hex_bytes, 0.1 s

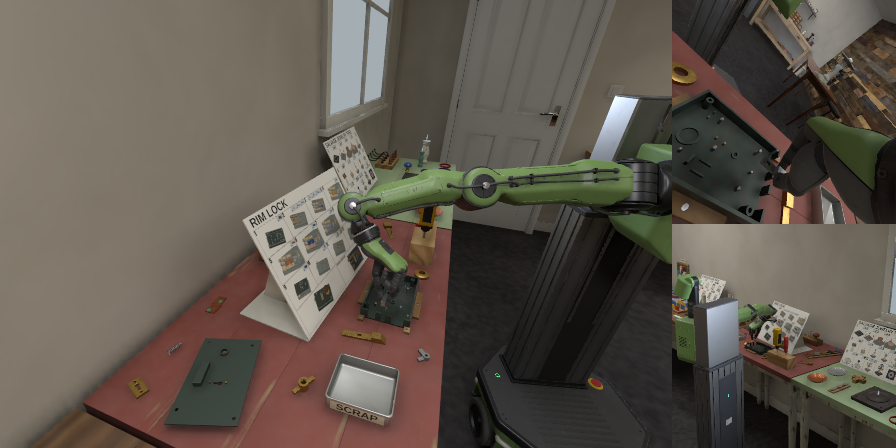R 135 483 584, -7 97 -25, 91 -4 -42, 0, tips 16 35 125, 16 56 126, 7 45 64, -10 43 56. Base. Camera 550, 2 45 89, 100 -3 0

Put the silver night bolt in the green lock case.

80F80580E8078147C4FFF800800800800800800800800800800800800800800800
